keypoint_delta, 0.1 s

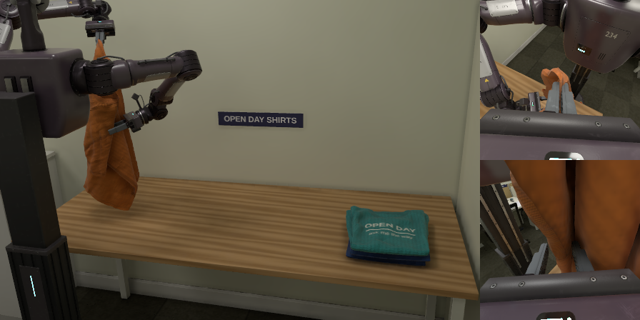R -546 517 1888, -88 26 -39, -41 0 91, 39. L -563 189 1964, 10 59 -80, -99 0 -13, 3. Base. Camera 938, -2 33 94, 100 5 0

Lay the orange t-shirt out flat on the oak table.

R500500500 L500500500500499500500499500 B500500500
